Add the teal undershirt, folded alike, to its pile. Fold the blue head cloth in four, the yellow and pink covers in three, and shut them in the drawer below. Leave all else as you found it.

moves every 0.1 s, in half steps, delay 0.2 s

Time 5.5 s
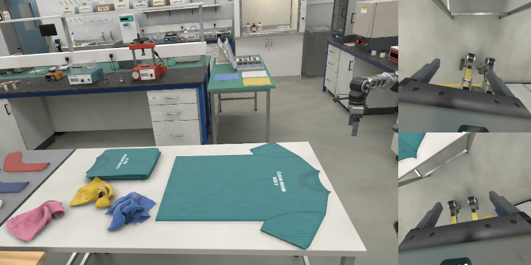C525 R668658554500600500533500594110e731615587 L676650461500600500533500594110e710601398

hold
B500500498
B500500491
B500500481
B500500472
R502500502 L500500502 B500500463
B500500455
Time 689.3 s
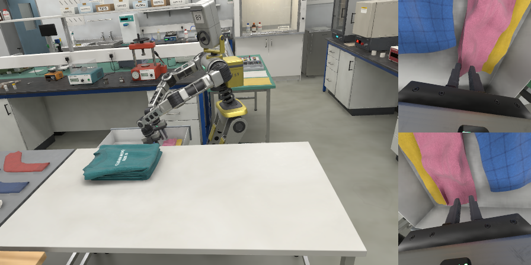C525 R425719698531595506405531509020e439630748 L420720650531595497595469491020e460629629

R475452505500502518500 L475452503502500519500
R481440502501502516500 L482438500503500517500
R487432502502500513500 L488432500502500513500
R492430500500500512500e488442522 L492430500500500512500
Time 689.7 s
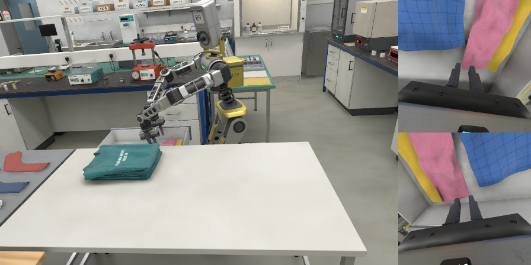C525 R418710698517598506402517510020e435621752 L414709651516599498598484490020e460619621

R496430499498500512500 L496430501502500513500
R498430500496500511500 L498430502502500511500
R498432500494500511500 L498432500502500511500
R500440500494500511500 L500438500500500510500
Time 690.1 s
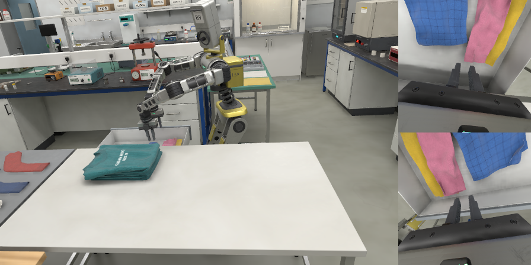C525 R417694698508600505401508510020e432609758 L413694651507600499599493490020e462609613

R502448500494500509500 L500448500500500508500
R500460500497500506500e501468515 L500462500501500506500e508468489
R500472500497500504500 L502474500e505476493
L502486500
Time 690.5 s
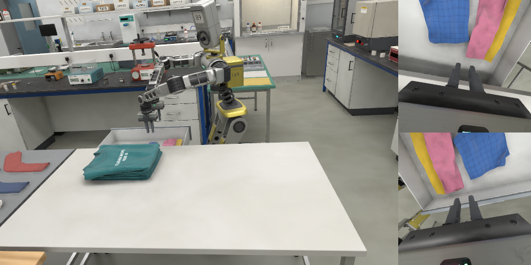C525 R417684698501600501400501510020e432603763 L412684651501600500599499490020e464603609

R500496500
L500500500500500500500
hold
R500500502500502500500 L500498500
R501492516498506502500 L506484499502498500500
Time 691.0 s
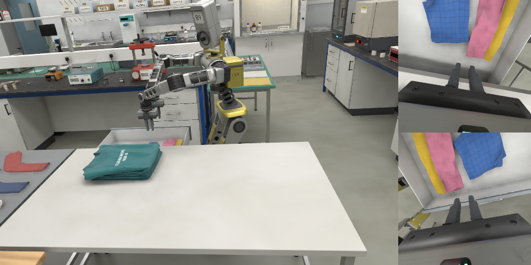C525 R417681698500600500400500510020e432599764 L413681651500600500599500490020e465599608

R500480533493510503500 L517464497
R500468553487518504500 L529442496504496501500
R501460567483522505500 L536428495506494499500
R502460576481524504500 L540426494506492499500
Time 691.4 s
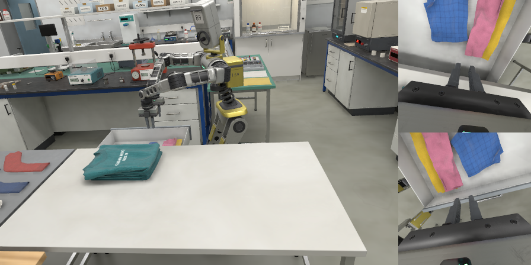C525 R417678703499600497401499515020e433598769 L415676650500600501600500491020e466597606

R501464578481524504500e546484611 L540432492506492499500
R501474578483524505500e552492602 L541442490506492499500
R501482578483524505500e560502599 L541450488506494499504
R501488580485522505500e567506595 L541456488504494499500
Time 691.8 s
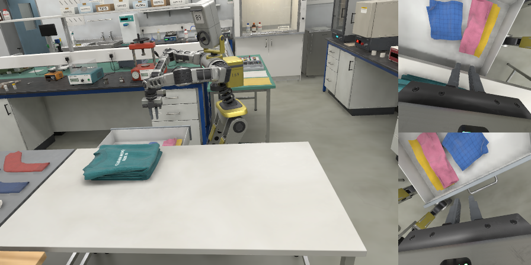C525 R417670719493598483406499533020e440594792 L423660649499600506600501497020e474590598

R502492582486518508500e573510586 L541460488504492499508
R502496584488518508500 L541464486506492499500
R502496584490518508500 L542466484506492499504
R502496586490518508500 L544468484504492499500
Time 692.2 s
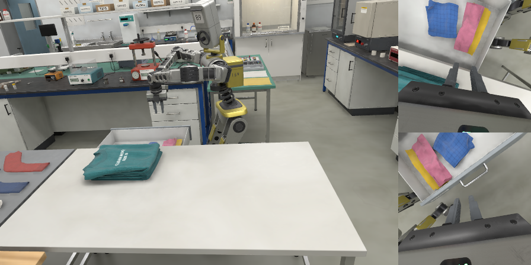C525 R418668739484595473413499549020e459596816 L434650645499599510600501503028e486586590

R502496586488518508500 L544470482504492499504
R502496586489518506500 L543474480506492501500
R502496586489518506500 L543478478506492501503
R503498578490516508500 L539486479504492499500
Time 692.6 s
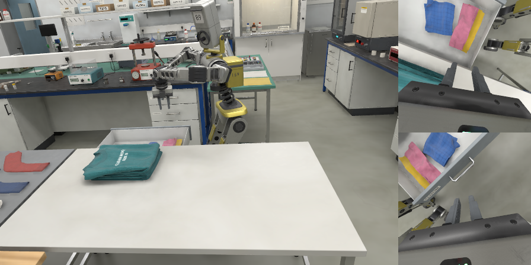C525 R418667755475592468419499559020e474600826 L442644642498599513600501508036e493585585

R503498570491514506500 L532490482504494499500
R502500551493510505500 L525494487502496498500
R501500537495506503500 L518498489502498498500
R500500518 L509500496502498500500
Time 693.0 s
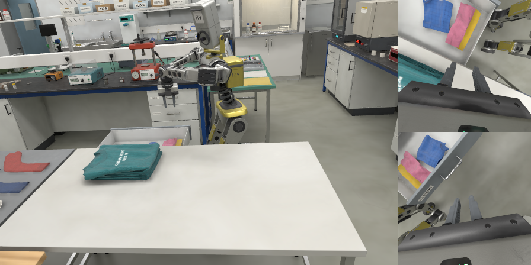C525 R419666772467587464427500568020e495605833 L450641638497599517599501514039e505588580

R499500506500502500500 L502500498
hold
hold
hold
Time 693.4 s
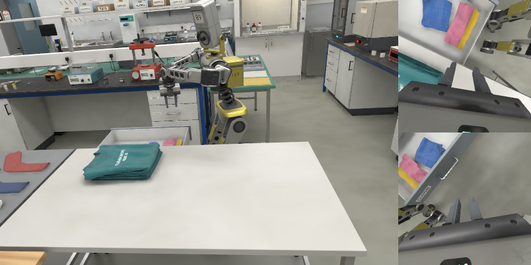C525 R419666775465587464428500569020e498605833 L452641637497598518599501514039e507588579

hold
B499500504
B498500515
B497500530
L502500498 B495500545
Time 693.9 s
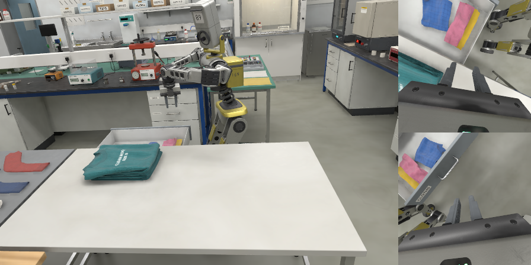C525 R419666774466587464427500569020e497605833 L452641636497598517599501515039e508588579

R498500498 B493500557
B492499566
B492499571
R500500500 L500500500 B492499571
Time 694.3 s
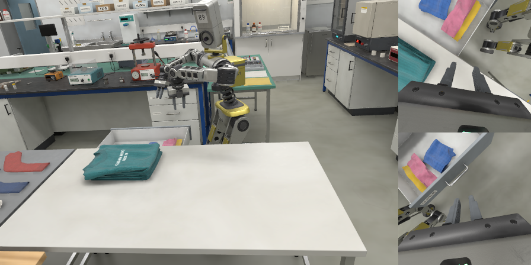C525 R411666754473587458417500555020e478605826 L468641625494598517595501532039e533588578

B492500568
B493500561
B494500551
B496500537
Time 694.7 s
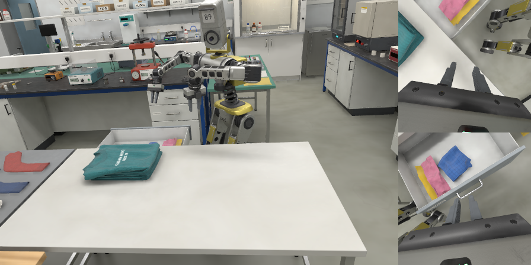C525 R408666733481587454408500539020e462605817 L487641616491598515587501549039e556588581

R500500502 L498500502 B498500522
R500500502
R499500504
hold
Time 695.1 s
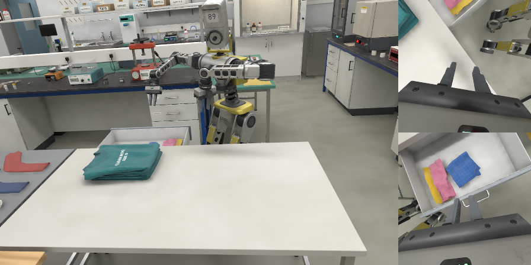C525 R407666721485587453405500530020e451605809 L498641613489598514582501557039e573588586

L500500500
hold
hold
R495516505
R490532510498500502500
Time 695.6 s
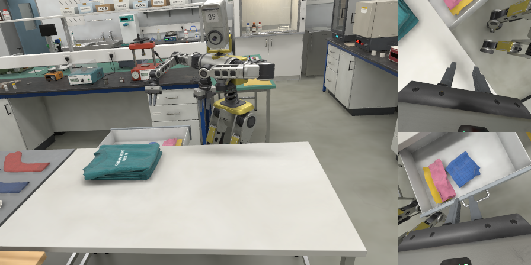C525 R407666722485587453405500531020e452605809 L497641613489598514582501557039e573588586

R483552513496500501500
R481566515496500501500
R481574513496500501500
R482574511495500503500
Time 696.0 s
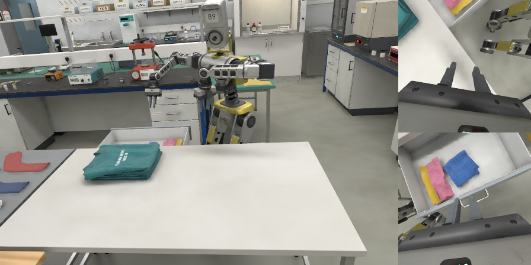C525 R405674724484586451405500530020e450605808 L497641613489598514582501557039e573588586

R484572507493500503500
R487572504
R490574500498500502500
R493574497498500502500
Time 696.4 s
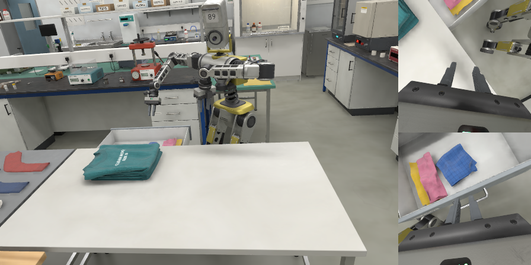C525 R401688726484584448405500530020e446605805 L497641613489598514582501557039e573588586

R495568495
R495558495498502502500
R495544493
R497532495
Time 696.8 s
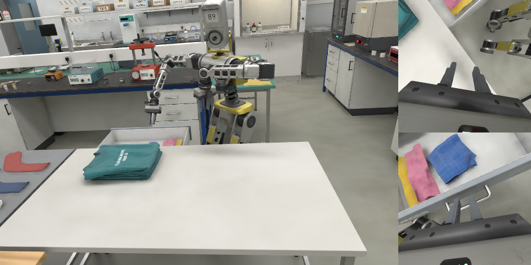C525 R400705725483582446405500530020e437609796 L497641613489598514582501557039e573588586

R498516498
hold
hold
hold
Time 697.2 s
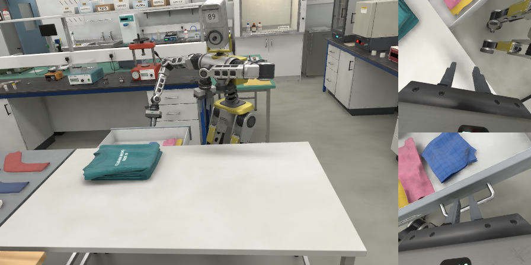C525 R399711724482582446405500531020e435611793 L497641613489598514582501557039e573588586

R500500490
R498498477
R497498463e484502479
R494500456
R494500438498498500500
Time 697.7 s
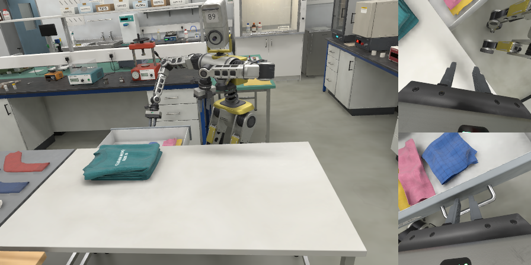C525 R399711722482582446405500531020e434611792 L497641613489598514582501557039e573588586

R492500435e477512461
R494500436e482518466
R494500438e484522466
R494500436
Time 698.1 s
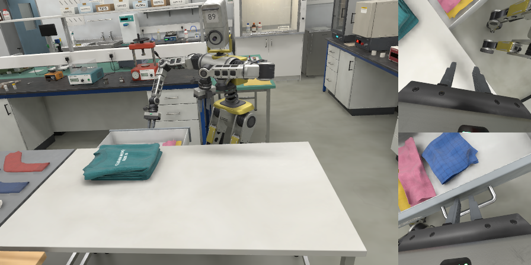C525 R398711714483583447405500530020e430612786 L497641613489598514582501557039e572588586

R494500436
R494500438
R494500438
R494500438
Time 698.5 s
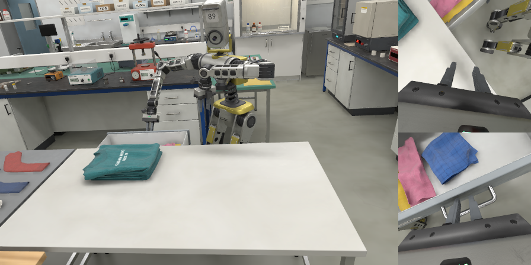C525 R397711702483583447405499530020e426616778 L497641613489598514582501557039e573588586

R494500436
R494500436
R494500436
R494500438496500499500
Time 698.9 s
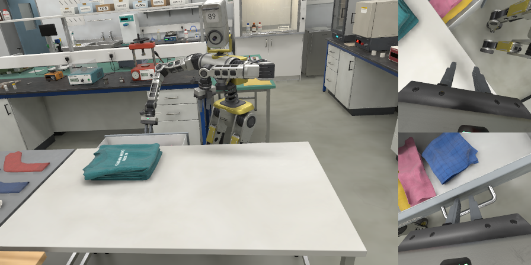C525 R396711693483583447405500530020e425618773 L497641613489598514582501557039e573588586

R494500436
R494500436
R494500436
R494500438e493508450
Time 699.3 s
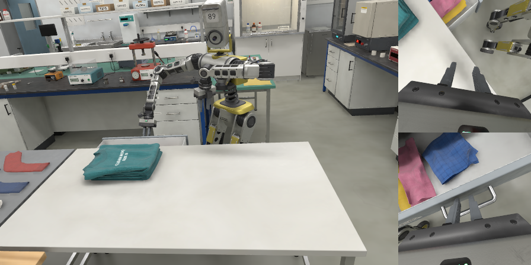C525 R395711683483583446405500530020e423620765 L497641613489598514582501557039e573588586

R494500438e494508448
R494500436e497510451
R494500436e501512453
R494500438e502512449
